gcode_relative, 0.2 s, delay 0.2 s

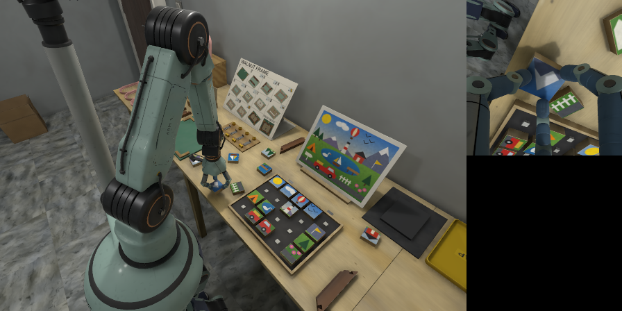R 255 168 59, 1 0 -100, 99 12 1, 43, tips 0 -26 145, 28 14 147, -28 14 147. Base. Camera 0 -418 805, 36 63 -69, 85 -53 -4

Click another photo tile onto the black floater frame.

G91 G1 X-0.3 Y-0.1 Z1.3 A0.0 B0.0 C0.0 S28.0
